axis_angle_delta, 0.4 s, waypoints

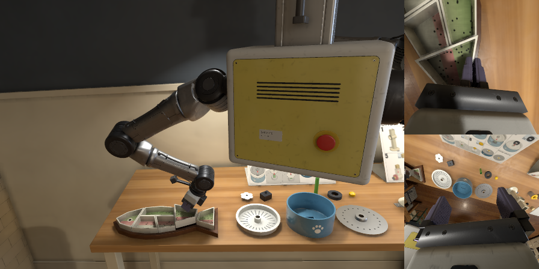R 515 49 488, -1 7 -100, 79 -61 -5, 94. L 106 420 60, -4 52 -86, 100 9 0, 4. Base. Camera -614 -77 690, 82 46 -35, 47 -88 -6

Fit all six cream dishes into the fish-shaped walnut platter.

right position: 0.0 0.0 0.0
left position: 0.1 0.0 -1.0; rotation: -0.09 0.98 -0.17 0.1; gripper: 0.0
base: 0.0 0.0 0.0
